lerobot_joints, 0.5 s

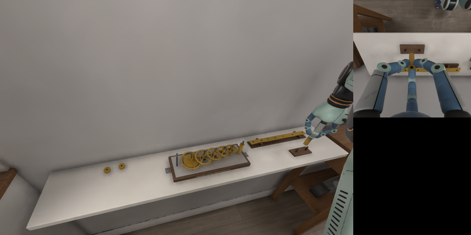R joints 52 30 67 9 75 -113, 368 -448 110, 0 0 -100, 50 86 0, 10, tips 0 -14 146, 11 6 146, -11 6 146. Torso joints 156. Base. Camera 65 190 558, 75 -18 -63, -23 -97 0
{"j1.pos": 51.5, "j2.pos": 30.5, "j3.pos": 67.3, "j4.pos": 9.1, "j5.pos": 75.1, "j6.pos": -113.0, "grip.pos": 7, "thumb_x.pos": 0.0, "thumb_y.pos": -13.6, "thumb_z.pos": 145.8, "index_x.pos": 10.8, "index_y.pos": 5.7, "index_z.pos": 146.3, "middle_x.pos": -11.5, "middle_y.pos": 6.5, "middle_z.pos": 146.2, "t1.pos": 156.2, "forward.pos": 0.0, "left.pos": 0.0, "turn_left.pos": 0.0}

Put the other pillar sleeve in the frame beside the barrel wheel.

{"j1.pos": 42.7, "j2.pos": 16.3, "j3.pos": 84.3, "j4.pos": 8.1, "j5.pos": 71.3, "j6.pos": -104.5, "grip.pos": 0, "thumb_x.pos": 0.0, "thumb_y.pos": -3.9, "thumb_z.pos": 141.0, "index_x.pos": -3.0, "index_y.pos": -1.2, "index_z.pos": 138.2, "middle_x.pos": 2.1, "middle_y.pos": -1.2, "middle_z.pos": 138.2, "t1.pos": 156.2, "forward.pos": 0.0, "left.pos": 0.0, "turn_left.pos": 0.0}
